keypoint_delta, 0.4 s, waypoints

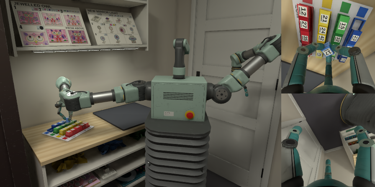R 622 346 1301, 0 100 0, -98 0 19, 142, tips 0 -82 147, 71 41 147, -71 41 147. L -495 493 1267, 1 100 1, -97 2 -24, 25, tips 0 19 144, 20 -9 145, -20 -9 145. Base. Camera 584, 0 25 97, 100 1 0

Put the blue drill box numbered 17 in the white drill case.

R500500500 L396512465523499485468500514t500498499i490502496m510502496
